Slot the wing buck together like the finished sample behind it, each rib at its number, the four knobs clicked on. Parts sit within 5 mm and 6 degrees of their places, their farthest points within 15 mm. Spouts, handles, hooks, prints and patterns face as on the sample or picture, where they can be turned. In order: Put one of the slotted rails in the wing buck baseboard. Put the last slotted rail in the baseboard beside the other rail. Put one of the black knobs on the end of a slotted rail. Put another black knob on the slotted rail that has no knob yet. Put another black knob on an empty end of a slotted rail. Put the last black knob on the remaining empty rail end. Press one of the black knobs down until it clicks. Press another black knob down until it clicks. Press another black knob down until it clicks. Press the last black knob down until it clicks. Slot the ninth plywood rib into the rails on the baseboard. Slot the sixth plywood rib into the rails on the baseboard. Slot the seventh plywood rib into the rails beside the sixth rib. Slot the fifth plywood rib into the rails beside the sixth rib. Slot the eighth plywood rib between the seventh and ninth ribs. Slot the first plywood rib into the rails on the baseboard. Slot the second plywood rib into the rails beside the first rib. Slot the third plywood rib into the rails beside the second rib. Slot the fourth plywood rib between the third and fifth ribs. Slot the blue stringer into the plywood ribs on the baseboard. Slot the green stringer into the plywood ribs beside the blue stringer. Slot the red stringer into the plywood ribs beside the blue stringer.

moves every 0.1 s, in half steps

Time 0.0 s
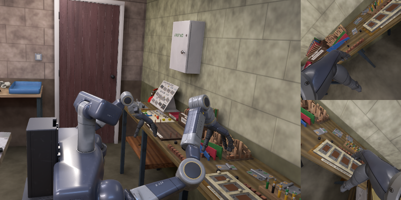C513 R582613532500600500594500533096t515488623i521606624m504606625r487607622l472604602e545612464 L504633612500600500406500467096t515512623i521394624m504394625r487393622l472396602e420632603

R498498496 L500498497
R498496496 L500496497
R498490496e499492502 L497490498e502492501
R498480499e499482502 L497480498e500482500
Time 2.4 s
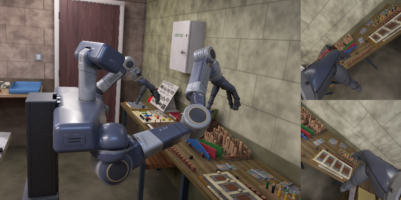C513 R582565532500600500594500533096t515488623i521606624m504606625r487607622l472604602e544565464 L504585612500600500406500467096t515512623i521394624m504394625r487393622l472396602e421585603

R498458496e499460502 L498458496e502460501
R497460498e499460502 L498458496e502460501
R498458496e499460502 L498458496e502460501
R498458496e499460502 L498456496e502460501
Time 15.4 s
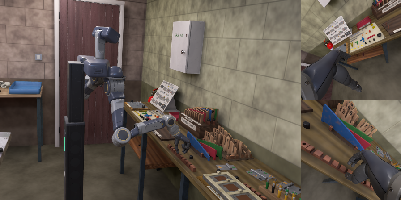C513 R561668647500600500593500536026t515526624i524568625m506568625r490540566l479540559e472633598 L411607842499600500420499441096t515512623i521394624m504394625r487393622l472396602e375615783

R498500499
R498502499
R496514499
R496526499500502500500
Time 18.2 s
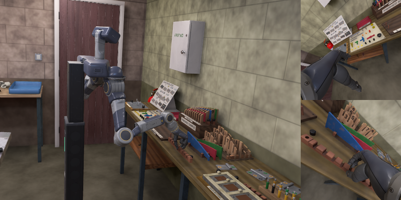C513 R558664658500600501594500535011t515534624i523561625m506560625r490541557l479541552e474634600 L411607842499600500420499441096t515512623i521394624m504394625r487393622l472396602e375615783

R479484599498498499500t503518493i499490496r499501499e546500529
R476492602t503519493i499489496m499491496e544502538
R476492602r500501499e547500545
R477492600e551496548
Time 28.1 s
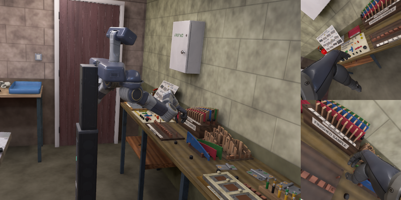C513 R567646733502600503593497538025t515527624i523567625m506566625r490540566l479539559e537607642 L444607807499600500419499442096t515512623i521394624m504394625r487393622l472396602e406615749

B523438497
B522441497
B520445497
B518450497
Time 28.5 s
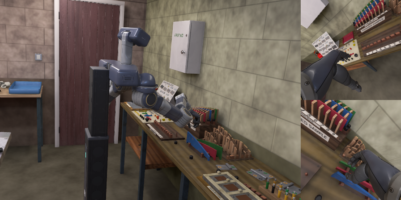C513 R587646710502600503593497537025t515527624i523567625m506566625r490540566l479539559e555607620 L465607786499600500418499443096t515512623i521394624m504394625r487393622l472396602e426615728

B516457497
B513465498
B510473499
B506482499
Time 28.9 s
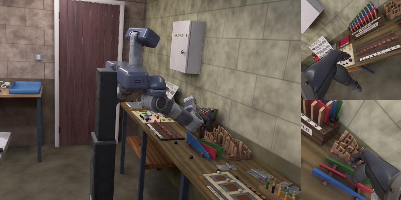C513 R599646696502600504593497536025t515527624i523567625m506566625r490540566l479539559e566607607 L477607772499600500418499443096t515512623i521394624m504394625r487393622l472396602e437615715

hold
hold
hold
hold
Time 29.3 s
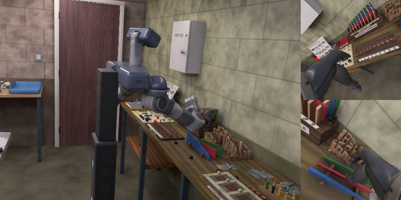C513 R599646695502600503593497536025t515527624i523567625m506566625r490540566l479539559e568607605 L477607772499600500418499443096t515512623i521394624m504394625r487393622l472396602e439615714

hold
hold
hold
hold
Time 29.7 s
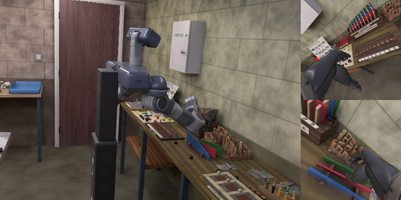C513 R600646695502600503593497536025t515527624i523567625m506566625r490540566l479539559e568607605 L478607771499600500417499444096t515512623i521394624m504394625r487393622l472396602e439615714

hold
hold
R499476494
R504458485t500499500i500501500m500501500
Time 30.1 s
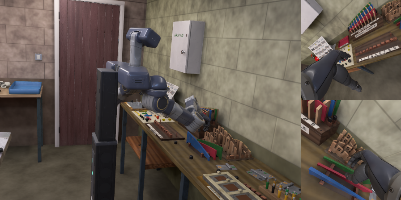C513 R599644695502600503593497536025t515527624i523567625m506566625r490540566l479539559e568606605 L477607772499600500418499443096t515512623i521394624m504394625r487393622l472396602e439615714

R516470452499500502500
R528492416
R532506397499498504500e523532415
R533510395499498504500e517530413
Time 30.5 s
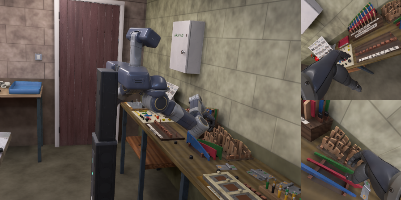C513 R605641680500600503593499537027t515526624i523567625m506567625r490540566l479539559e572610592 L478607772499600500418499443096t515512623i521394624m504394625r487393622l472396602e439615714

R532512397498500503500e508530416
R531514398498500503500e501530418
R532512397498498503500
R533512395498498503500
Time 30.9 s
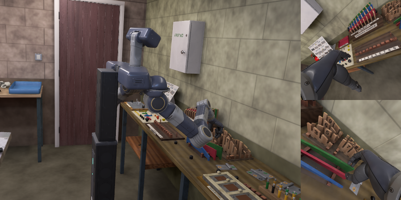C513 R612644657498600501593501537027t515526624i523567625m506567625r490540566l479539559e573617573 L477607772499600500418499443096t515512623i521394624m504394625r487393622l472396602e439615714

R533512395498498503500
R534512398496500505500e483516430
R534512398e483512432
R534512398498498503500e476512435
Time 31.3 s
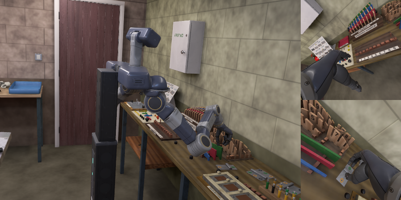C513 R620647635496600500593504538027t515526624i523567625m506567625r490540566l479539559e569622556 L477607771499600500418499443096t515512623i521394624m504394625r487393622l472396602e439615714

R532512397499498504500e474512441
R532512397499500504500e473510445
R532512397498500503500e474506451
R532512397498498503500e476502455
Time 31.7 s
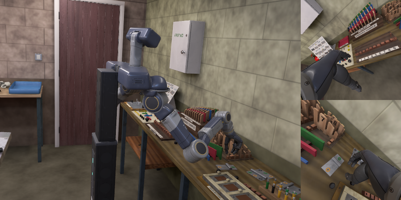C513 R627650612493600499592507538027t515526624i523567625m506567625r490540566l479539559e562624544 L477607771499600500418499443096t515512623i521394624m504394625r487393622l472396602e439615714

R535514396498498503500e477500458
R535512396498500503500e481498461
R532510397498500503500e485494464
R532512397e487492468
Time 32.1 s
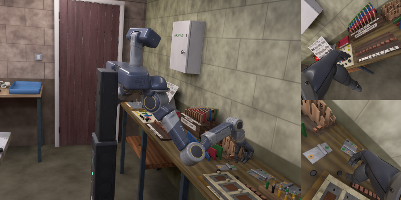C513 R635653590490599497592510539027t515526624i523567625m506567625r490540566l479539559e558624535 L478607771499600500418499443096t515512623i521394624m504394625r487393622l472396602e439615714

R532512397498498503500e490488470
R534512398e495486474
R534512398498500503500e501482476
R532512397e504480478
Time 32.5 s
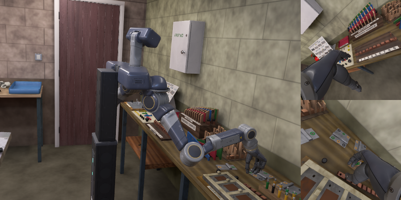C513 R642656567488599495591513540027t515526624i523567625m506567625r490540566l479539559e556621529 L477607771499600500418499443096t515512623i521394624m504394625r487393622l472396602e439615714

R534510398499500502500e507476480
R531512398498498503500
R531512398498498503500
R531514401
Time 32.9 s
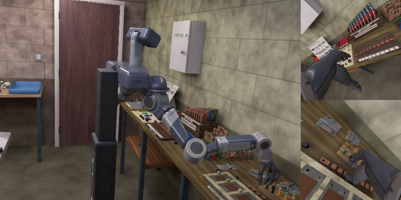C513 R650659544485599494590516540027t515526624i523567625m506567625r490540566l479539559e559615525 L478607771499600500418499443096t515512623i521394624m504394625r487393622l472396602e439615714

R527524418499500502500
R519532437
R511534466
R502528487
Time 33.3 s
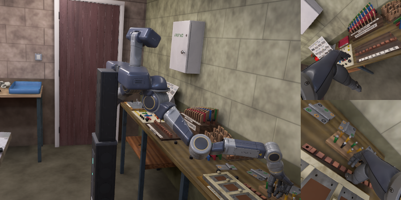C513 R654665530484599494590517540027t515526624i523567625m506567625r490540566l479539559e563611526 L478607771499600500418499443096t515512623i521394624m504394625r487393622l472396602e439615714

R500516497
hold
hold
hold
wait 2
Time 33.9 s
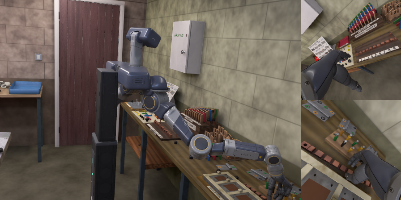C513 R655667530484599493590517540027t515526624i523567625m506567625r490540566l479539559e564611527 L478607771499600500418499443096t515512623i521394624m504394625r487393622l472396602e439615714

hold
R497500500
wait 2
R497498500
hold
R498502499
R498512499
R498524499
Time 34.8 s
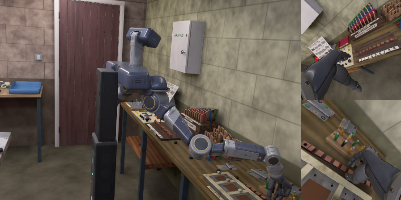C513 R655668530484599493590517540027t515526624i523567625m506567625r490540566l479539559e564612527 L478607771499600500418499443096t515512623i521394624m504394625r487393622l472396602e439615714

R498528499499500502500
R500524497
R500514497
hold
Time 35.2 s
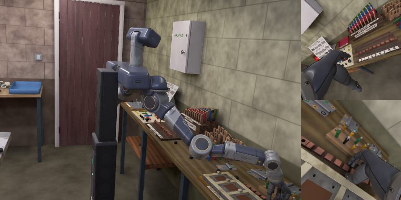C513 R655674530483598493590518540027t515526624i523567625m506567625r490540566l479539559e564612529 L478607771499600500418499443096t515512623i521394624m504394625r487393622l472396602e439615714

hold
Rt500504500i500497500m500497500
Rt500505500i500496500m500496500
Rt500505500i500496500m500496500
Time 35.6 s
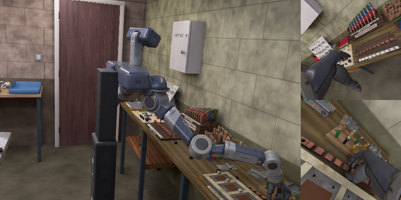C513 R655674530484598493590518540020t515529624i523564625m506564625r490540566l479539559e564612529 L478607771499600500418499443096t515512623i521394624m504394625r487393622l472396602e439615714

Rt500504500i500496500m500496500
Rt500499500i500496500m500496500
Ri500496500m500496500
Rt500501500i501500500m501500500
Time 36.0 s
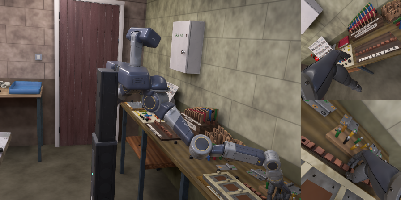C513 R655674530484598493590518540017t515529625i524560625m506560625r490540566l479539559e564612529 L478607771499600500418499443096t515512623i521394624m504394625r487393622l472396602e439615714

Rt501510498i500498499m500498499r500500499
Rt501516496i499495498m500496498r500500497l500500497
Rt501513496l501500497
Rt502512496i498493498m500493497r500500497
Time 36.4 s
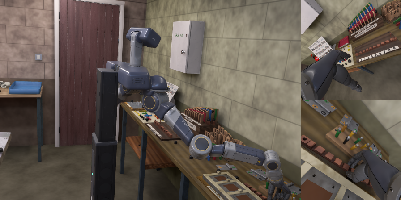C513 R655674530484598493590518540012t514534624i524561625m506561625r490540563l479539557e564612529 L478607771499600500418499443096t515512623i521394624m504394625r487393622l472396602e439615714

Rr500500497l501501498
Rt502512497i499492498m499492497l501500498
Rm499493497r500500497l500500498
Rr500500497l500500498
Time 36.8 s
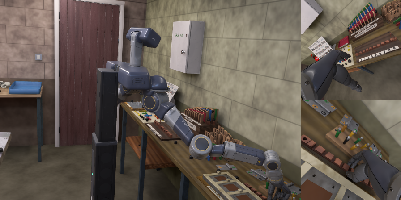C513 R655674530484598493590518540012t514533624i524560625m506560625r490540560l479540554e564612529 L478607771499600500418499443096t515512623i521394624m504394625r487393622l472396602e439615714

R497496500
R498480499t502513496r500501498l500501498
R498460499
R498436499e497480478
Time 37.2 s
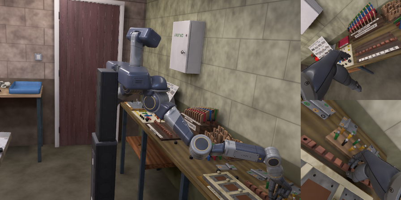C513 R655668530484598493590518540011t515534624i524560625m506560625r490541558l479541552e564612528 L478607771499600500418499443096t515512623i521394624m504394625r487393622l472396602e439615714

R498418499t502514495i499492497r499501499l500501499
R498408499t502516495i498491497m500493497
R496408499t503518493i498490496m500492496r500501499l500501499
R496420499t503519493m499491496r500501499
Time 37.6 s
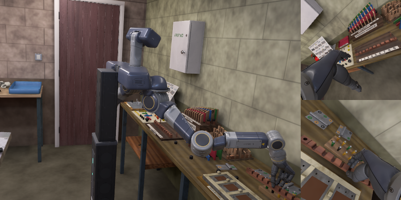C513 R654649530484598493590518540011t515534624i523560625m507560625r490542557l478542551e564606523 L478607771499600500418499443096t515512623i521394624m504394625r487393622l472396602e439615714

R494436498t503520493i498488496m499490496
R488460496i499490496m499491496r500501499
R485478494
hold
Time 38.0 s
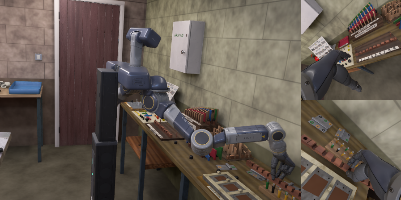C513 R652641529484598493590518540010t515534624i524560625m506559625r490543556l478542551e564604521 L478607771499600500418499443096t515512623i521394624m504394625r487393622l472396602e439615714

hold
hold
R498498499
hold
B502507507
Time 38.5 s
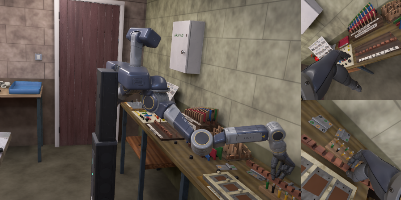C513 R652641529484598493590518540010t515535624i524560625m506559625r490543556l478542551e564604520 L478607771499600500418499443096t515512623i521394624m504394625r487393622l472396602e439615714

B504519518
R497496508 B507533531
B509544541
B510553549
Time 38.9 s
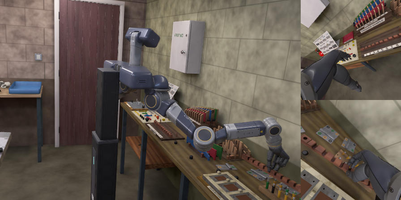C513 R657642557484598492586518548010t515535624i524560625m506559625r490543556l478542551e569604541 L462606783499600500423499437096t515512623i521394624m504394625r487393622l472396602e428615723

R495494506498500499500 B511558553
B511559555
B511557553
B510551548
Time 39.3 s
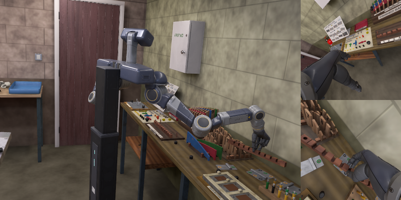C513 R658641615486598489577518561010t515535624i524560625m506559625r490543556l478542551e574604583 L428607805499600500434499425096t515512623i521394624m504394625r487393622l472396602e405615739

B508543541
B506532531
B504519518
R503502490
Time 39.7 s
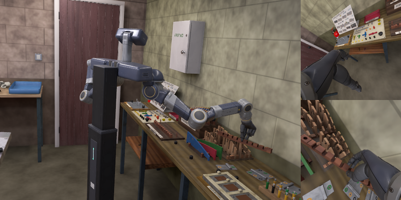C513 R653641648488598487571518568010t515535624i524560625m506559625r490543556l478542551e573604607 L406608815500600499442499419096t515512623i521394624m504394625r487393622l472396602e390615747

hold
hold
hold
hold
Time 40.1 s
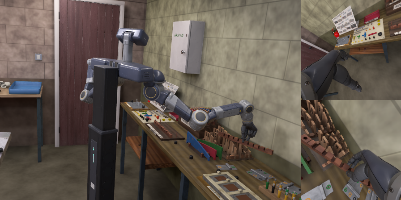C513 R655642645487598488571517568010t515535624i524560625m506559625r490543556l478542551e574604607 L408606813499600500442500419096t515512623i521394624m504394625r487393622l472396602e390615747

hold
hold
hold
hold
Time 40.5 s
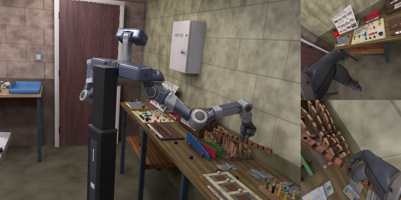C513 R654641647488598488571518568010t515535624i524560625m506559625r490543556l478542551e573604607 L407607814499600500442499419096t515512623i521394624m504394625r487393622l472396602e390615747

hold
R497476500
R491458508
R469466534500504500500
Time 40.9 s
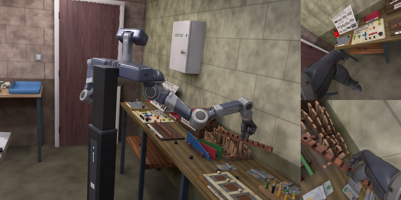C513 R654637647488598488571517568010t515535624i524560625m506559625r490543556l478542551e574603607 L407607814499600500442499419096t515512623i521394624m504394625r487393622l472396602e390615747

R445486561501506498500
R433500577501506498500
R430506580500506500500e484532508
R430508580500508500500e489526512
